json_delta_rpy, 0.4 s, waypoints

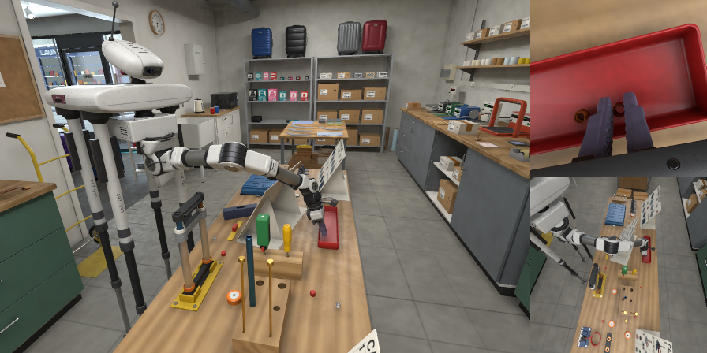R 798 379 31, 31 13 -94, 42 -91 2, 13. Base. Camera 1246 -590 685, -58 73 -35, 79 61 -3

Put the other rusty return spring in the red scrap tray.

{"arm": {"position": {"x": 0.0, "y": 0.0, "z": -6.0}, "rotation": {"roll": -0.1, "pitch": -0.5, "yaw": 0.4}, "grip": 0.27}, "base": {"forward": -0.1, "left": -0.1, "turn_left": 0.0}}
